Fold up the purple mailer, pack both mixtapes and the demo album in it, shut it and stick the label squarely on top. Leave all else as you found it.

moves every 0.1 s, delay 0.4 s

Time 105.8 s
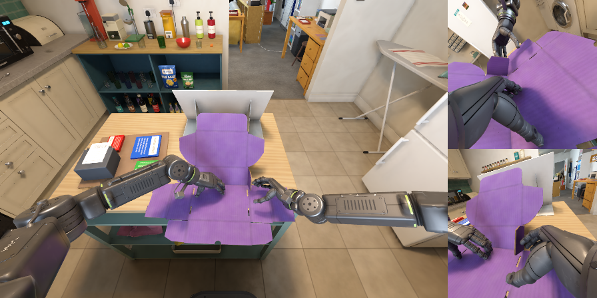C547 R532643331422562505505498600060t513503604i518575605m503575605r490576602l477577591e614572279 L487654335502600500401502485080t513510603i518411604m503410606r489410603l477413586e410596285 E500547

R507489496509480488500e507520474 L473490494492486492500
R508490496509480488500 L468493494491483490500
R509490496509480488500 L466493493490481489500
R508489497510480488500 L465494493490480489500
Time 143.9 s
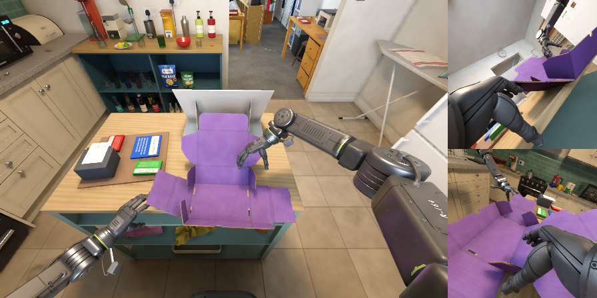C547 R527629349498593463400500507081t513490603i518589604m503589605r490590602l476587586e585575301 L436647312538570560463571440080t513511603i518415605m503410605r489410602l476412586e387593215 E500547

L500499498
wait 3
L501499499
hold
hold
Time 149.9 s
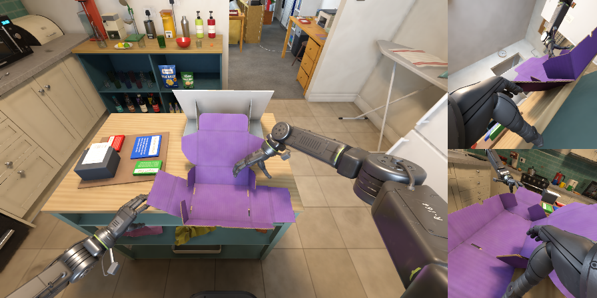C547 R527643344498593463400501507081t513474594i518602596m503604596r489604593l477597579e585579300 L435647312538570560463571441080t513511603i518415605m503410605r489410602l476412586e387593215 E500547

R499507481514500500500t500499500i500502499m500501500
R499508481514500500500i500504498
R498510482514500500500
R498512482513500500500
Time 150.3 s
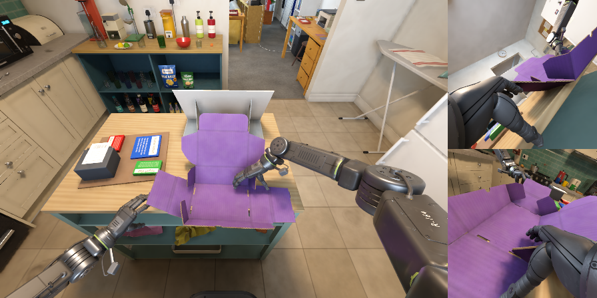C547 R527652339499595468400501507081t513478596i517600597m503601598r489603594l477597579e588583296 L435647312538570560463571440080t513511603i518415605m503410605r489410602l476412586e387593215 E500547

R499515483512500499500
R499516484510500499500
R500514488507500500500
R501512493
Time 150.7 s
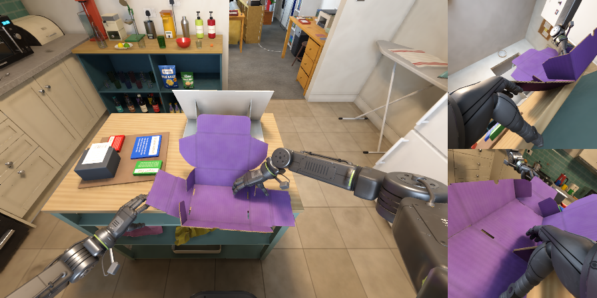C547 R526654335499599483400500507081t513478597i518601597m503602598r489603594l477597579e596583292 L435647313538570560463571441080t513511603i518415605m503410605r489410602l476412586e387594215 E500547

Lm500500501
R501509498498499499500m502499501
Rt501500500m502498501
Rm503498501
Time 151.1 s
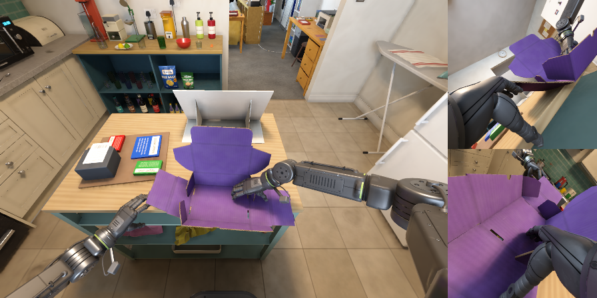C547 R526657331499600501400499507081t513477596i518602597m502603597r489603594l477597579e601583289 L435647313538570560463571441080t513511603i518415605m503410605r489410602l476412586e387594217 E500547

hold
hold
Rt501501500m504498502 Le503504496
Rt502501500 Le509510490
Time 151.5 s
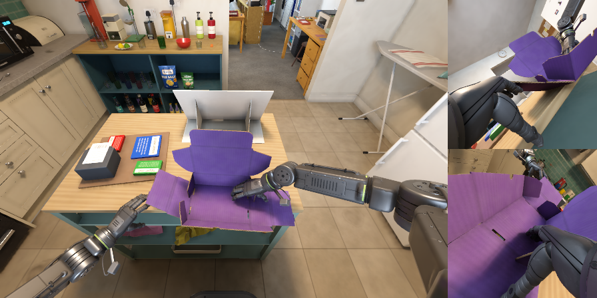C547 R526657330499600503400498507081t512477596i518602597m502603597r489603594l477597579e602583288 L435647313538570560463571441080t513511603i518415605m503410606r489410602l476412586e387594216 E500547

Rm504497503 Le515515485
Le519517483
Le522518484
Rm504496502 Le523519484
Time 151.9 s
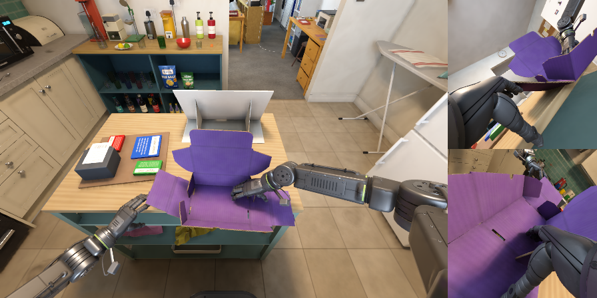C547 R525657330499600503400498507081t512477596i518602597m502603597r489603594l477597578e602583288 L435647313538570560463571441080t513511603i518415605m503410606r489410602l476412586e387594216 E500547

Rm504495502 Le525520485
Le528521486
Le532523487
Rm503495503 L501499500e532521488
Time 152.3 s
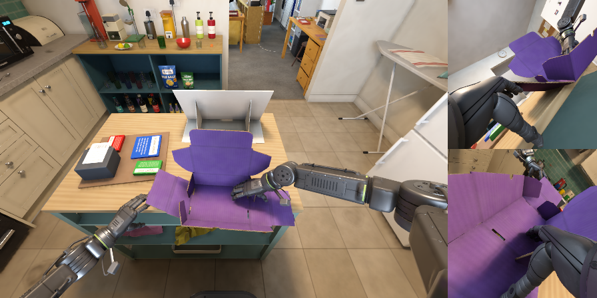C547 R525657330498600503400498507081t512477596i518602597m503604597r489603594l476598578e602583288 L435647313539570560462571441080t513511603i518415605m503410606r489410602l476412586e392599211 E500547

Rm503494503 L504496499499498501500e523514489
L510491497e511503490
Rt502500500 L519483494499497501500e498493489
L529478493499496501500
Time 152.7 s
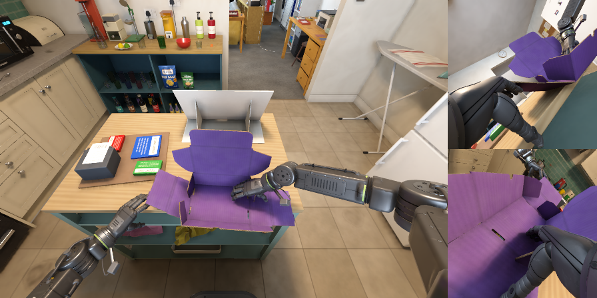C547 R525657330498600503400498507081t512477596i518602597m503604597r489603594l476598578e602583288 L435647313539570560463571441080t513511603i518415605m503410606r489410602l476412586e402606207 E500547

Rm503493503 L539478493497496502500
L545482493495496502500
L548489493494493503500
L546495493495489502500i500495498
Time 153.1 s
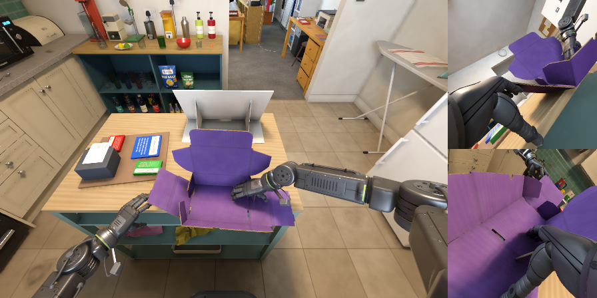C547 R525657330498600503400498507081t512477596i518602597m503604597r489603594l476598578e602583288 L439644312536571560463570439080t513511603i518415605m503410606r489410602l476412586e407608203 E500547

Rm503492503 L537499493496484502500i501494498
L527501494497481502500i501493498
Rt502501501 L518500495498478501500i501494498
L513500497499477501500i501496498e538528487
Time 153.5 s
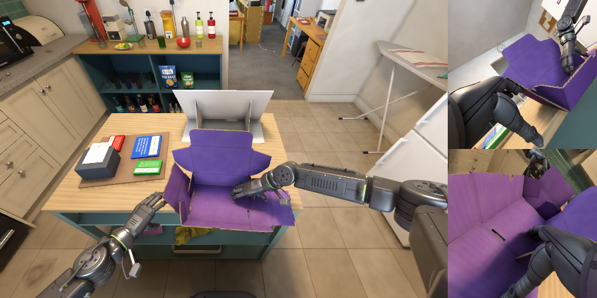C547 R525657330498600503400498507081t512477596i518602597m503603597r489603594l476598578e602583288 L452638310532575559465567434080t513511603i517415606m503410606r489410602l476412586e397601206 E500547

L511499498499476500500e546529484
Rm503492504 L510500499499475500500e552528484
Rt503501501 L510500499500475500500e557527484
L510500500500475500500i501498499e560524486
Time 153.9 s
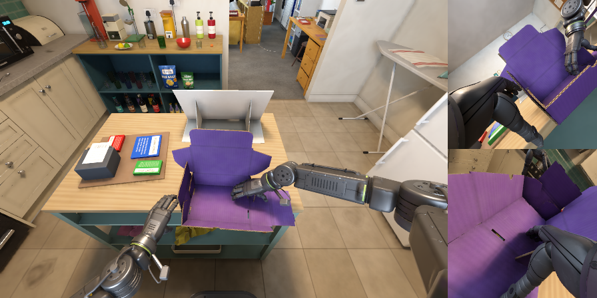C547 R525657330498600503400498507081t512477596i518602597m503603597r489603594l476598578e602583288 L462638308516577561481563425080t513511603i517409604m503410606r489410602l476412586e399605210 E500547

L510500500500475500500
L510499501500477500500
Rt503502501m503491504 L510499502499481501500e546513501
Rm503491503 L509497505499488501500e528510508
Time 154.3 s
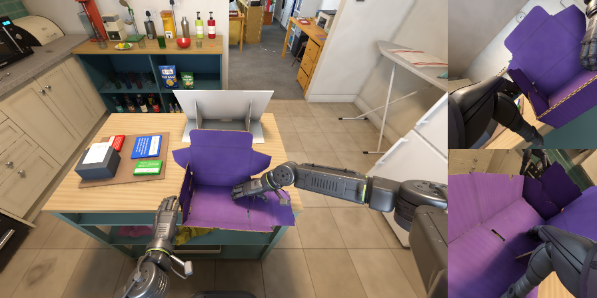C547 R525657330498600503400498507081t513476596i518602597m503603597r489603594l476598578e602583288 L464638308498578563504563422080t513511603i517411604m503410606r489410602l476412586e415615205 E500547

L508495509498500500500i501495498e504507513
L507492513498512500500
Rm503490503 L507490516497520500500
L507488518497524500500
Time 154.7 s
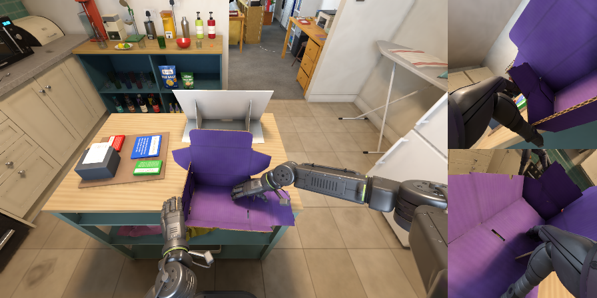C547 R525657330498600502400498507081t513476596i518602597m503603598r489603594l476598578e601583288 L467638308482578560523563426080t513511603i518412605m503410606r489410602l476412586e433621202 E500547

L507488519496524500500
Rt502503501 L507488517496522499500
L505491513497517500500
L504494508498511500500t500498501i502498499
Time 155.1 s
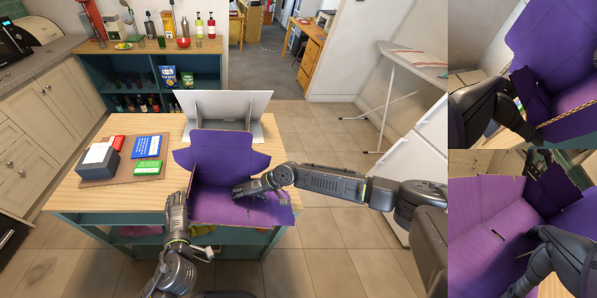C547 R525657330498600502400498507081t513476596i518602597m503603597r489603594l476598578e602583288 L470635312489579560514561422080t512511603i518410604m503410606r489410602l476412586e432622207 E500547

Rm503490504 L502497504499506500500
hold
L501500501t501495502
Li503496498
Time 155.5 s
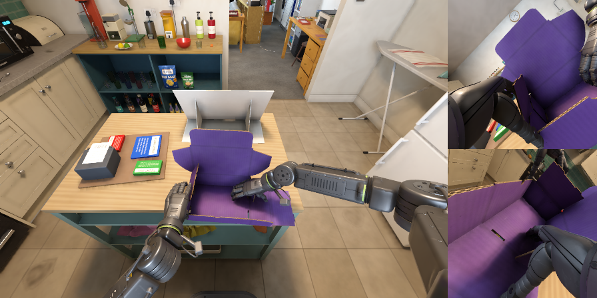C547 R525657330498600503400498506081t513477596i518602597m503603597r489603594l476598578e602583288 L472632317504582558495558418080t513513602i517410604m503410606r489410602l476412586e419621217 E500547

Lt501494502
Rt502501500 Lt500495502
Rm503489504 L502501501500502500500t500495502i503495498
L502501501500504500500i503495497
